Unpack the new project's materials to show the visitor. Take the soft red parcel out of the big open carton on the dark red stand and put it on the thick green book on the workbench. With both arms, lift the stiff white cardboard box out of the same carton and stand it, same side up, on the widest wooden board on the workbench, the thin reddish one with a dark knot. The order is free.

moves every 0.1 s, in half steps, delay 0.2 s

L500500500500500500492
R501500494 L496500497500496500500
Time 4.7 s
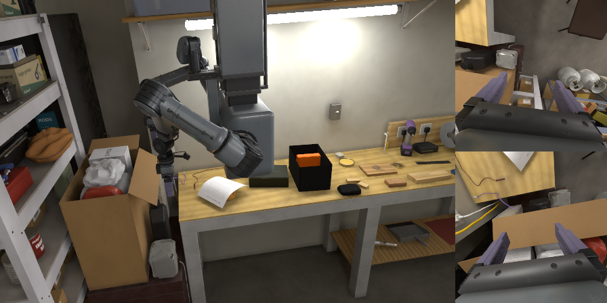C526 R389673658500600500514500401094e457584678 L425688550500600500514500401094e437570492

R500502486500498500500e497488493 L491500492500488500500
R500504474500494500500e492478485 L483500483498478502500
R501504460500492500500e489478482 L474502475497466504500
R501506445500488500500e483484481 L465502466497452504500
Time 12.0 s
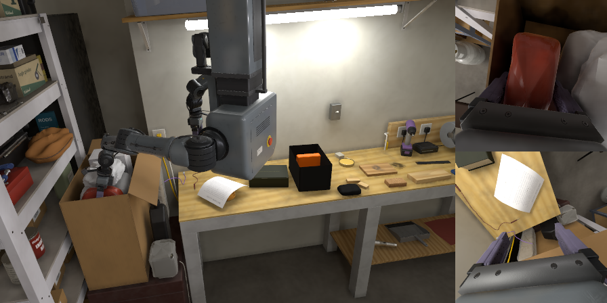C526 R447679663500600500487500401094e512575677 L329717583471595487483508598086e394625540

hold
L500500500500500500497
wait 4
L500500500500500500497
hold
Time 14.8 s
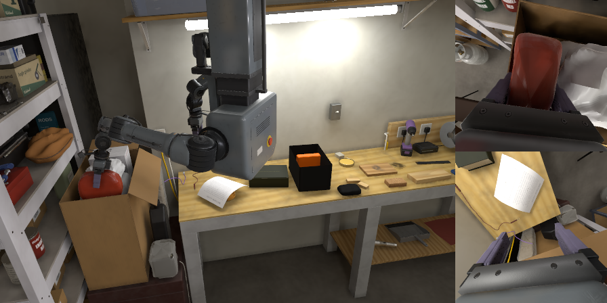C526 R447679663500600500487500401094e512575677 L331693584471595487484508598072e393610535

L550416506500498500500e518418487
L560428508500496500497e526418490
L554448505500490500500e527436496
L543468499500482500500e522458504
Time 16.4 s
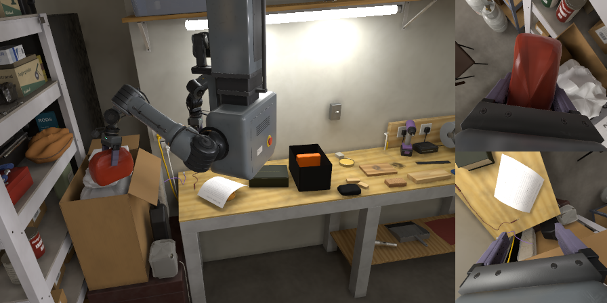C526 R447679663500600500487500401094e512575677 L352667581481595475424502565072e403582537

L502496498500492500500
hold
hold
L498498500
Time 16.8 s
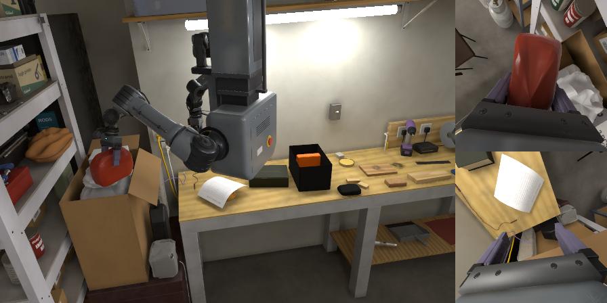C526 R447679663500600500487500401094e512575677 L353667580483595474418501558072e403583537

hold
hold
B500499498
B499497493
B498494484
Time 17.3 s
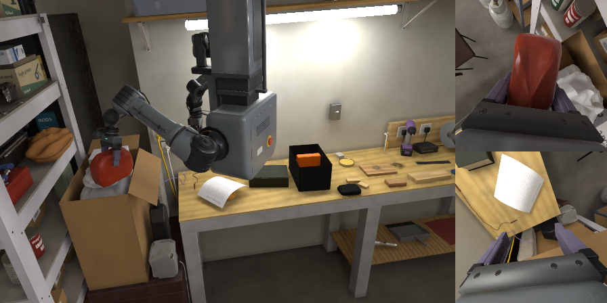C526 R447679663500600500487500401094e512575677 L353668580483595474418501558072e403583537

B497491476
B495487468
B494484460
B493482452
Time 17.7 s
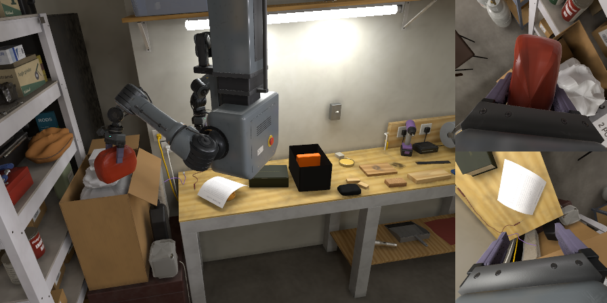C526 R452679666500600500483500401094e519575679 L355668586482595474420501560072e405583544

B492479446
B491477440
L502498502502500500500 B490475435
B490473430
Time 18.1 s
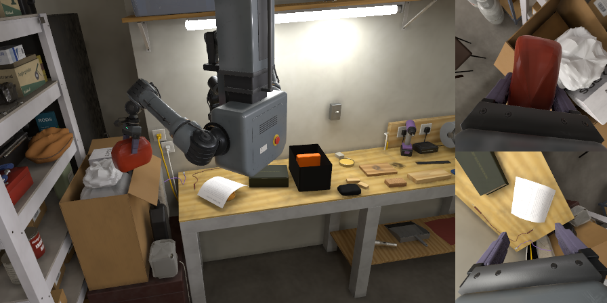C526 R474679677500600500471500404094e544575681 L367668610479595477429501570072e411583563

L500496500 B489472426
B488471423
B487470421
B487469419
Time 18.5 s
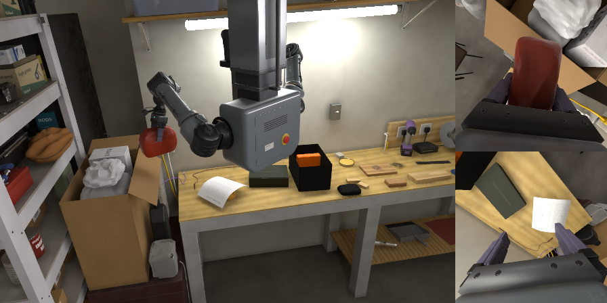C526 R516679690500600500449500414094e581575677 L397667650475595483447501585072e426583590

B487469418
B488469419
B488469420
B488470422
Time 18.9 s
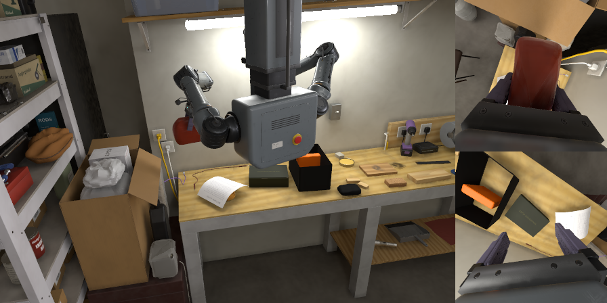C526 R562679692500600500430500429094e622575663 L437667682471595490469501595072e451583617

B488472425
B489473428
B490474433
B491476438
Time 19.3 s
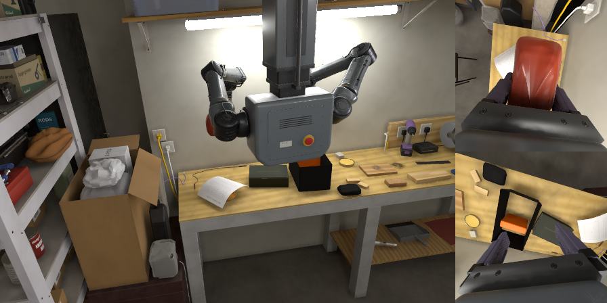C526 R606679683500600500415500448094e658575641 L482668703470595497493501600072e480583637

B492479444
B493481450
B494484458
B495487465
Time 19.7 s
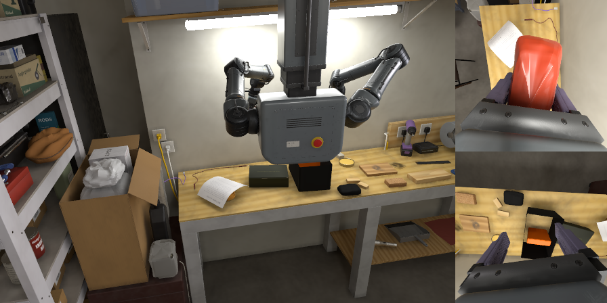C526 R639679668500600500406500465094e682575617 L521668712470595503512501599072e507583647

B496489473
B497492481
B499496489
hold
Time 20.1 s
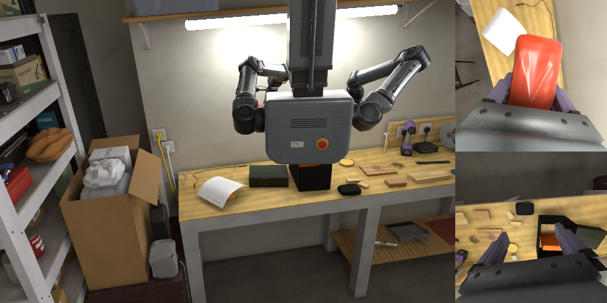C526 R655679658500600500403500475094e693575601 L542668713470595506522501597072e523583651

hold
hold
hold
L500512500500498500500
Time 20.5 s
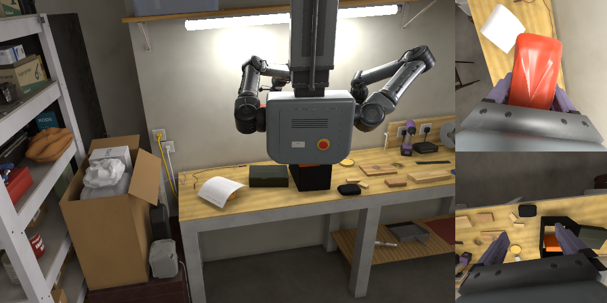C526 R659679655500600500403500478094e695575599 L548667714470595507525501597072e525583652

L498530500500496500500
L498558498500494500500
L498578498500492500500
L499592496500490500500
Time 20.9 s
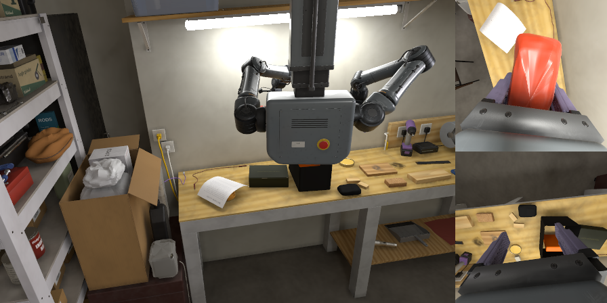C526 R659679655500600500403500478094e695575599 L548671714470595506524501597072e525585653

L498596498500490500500
L496598497500490500500
L496598497502490500500e510558514
L496598497502492500500
